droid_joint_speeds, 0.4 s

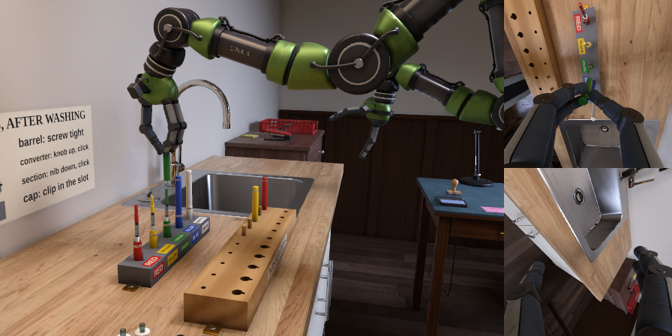R joints 20 -22 137 0 -109 2, 393 -338 201, 67 -27 -70, 64 -26 72, 126, tips 0 -75 146, 12 74 147, -12 74 147. L joints 2 39 68 7 -75 168, 727 233 227, -13 1 -99, 98 -17 -13, 2, tips 0 10 146, 12 -9 147, -12 -11 147. Torso joints 830. Base. Camera 306 1034 365, 27 -94 -20, -96 -28 2

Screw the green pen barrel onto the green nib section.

[0.00, 0.00, 0.00, 0.00, 0.00, 0.00, 0.00, 0.000, 0.000, 0.000, 0.000, 0.000, 0.000, 0.000, 0.000, 0.000, 0.00, 0.01, -0.02, 0.00, 0.01, 0.00, 1.00, 0.000, 0.000, -0.002, 0.000, 0.003, 0.000, 0.000, 0.002, 0.000, 0.000, 0.000, 0.000, 0.000]
